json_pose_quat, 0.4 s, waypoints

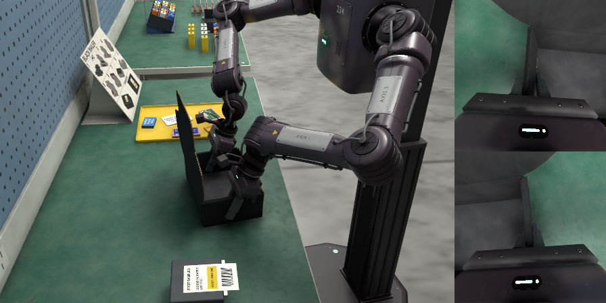R 459 -94 27, 41 1 -91, 2 -100 -1, 10. L 452 144 32, 42 2 -91, 3 -100 0, 23. Base. Camera 673 1090 806, -19 -83 -52, -97 23 -1
{"right": {"position": [0.459, -0.094, 0.027], "rotation": [0.005, -0.978, -0.008, -0.207], "gripper": 0.010}, "left": {"position": [0.452, 0.144, 0.032], "rotation": [0.005, -0.976, -0.015, -0.218], "gripper": 0.023}, "base": [0.000, 0.000, 0.000]}

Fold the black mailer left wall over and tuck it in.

{"right": {"position": [0.458, -0.097, 0.021], "rotation": [0.002, -0.977, -0.009, -0.215], "gripper": 0.009}, "left": {"position": [0.451, 0.149, 0.022], "rotation": [0.004, -0.976, -0.011, -0.216], "gripper": 0.000}}
